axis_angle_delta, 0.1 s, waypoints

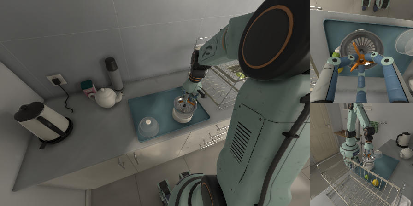R 398 -137 170, 0 2 -100, 42 90 2, 19, tips 0 -17 145, 15 9 146, -16 9 145. Base. Camera 45 185 675, 60 -21 -77, -33 -95 0

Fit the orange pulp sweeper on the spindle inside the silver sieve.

position: 0.2 -0.1 -0.4; rotation: -0.05 -1.00 0.07 0.3; gripper: 0.5; thumb: 0.0 2.0 -1.1; index: -2.3 -1.5 -1.6; middle: 2.5 -1.3 -1.6
base: 0.0 0.0 0.0
